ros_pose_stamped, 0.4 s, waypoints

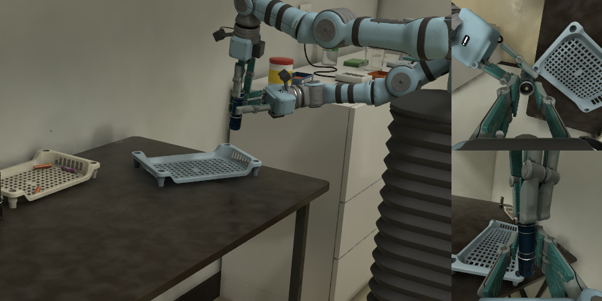R 617 90 876, 52 85 -10, 83 -48 27, 26. L 609 106 929, 17 -20 -96, -11 97 -23, 26. Camera -329 1736 1314, 49 -82 -28, -85 -52 6
right_pose: {position: {x: 0.6170, y: 0.0900, z: 0.8764}, orientation: {x: -0.592, y: -0.445, z: -0.626, w: 0.246}}
right_gripper: {position: 0.0262}
left_pose: {position: {x: 0.6092, y: 0.1058, z: 0.9287}, orientation: {x: -0.067, y: 0.989, z: -0.108, w: 0.081}}
left_gripper: {position: 0.0258}

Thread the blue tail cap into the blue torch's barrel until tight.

right_pose: {position: {x: 0.6168, y: 0.0901, z: 0.8772}, orientation: {x: -0.591, y: -0.443, z: -0.626, w: 0.248}}
right_gripper: {position: 0.0126}
left_pose: {position: {x: 0.6088, y: 0.1059, z: 0.9289}, orientation: {x: -0.066, y: 0.989, z: -0.107, w: 0.081}}
left_gripper: {position: 0.0359}
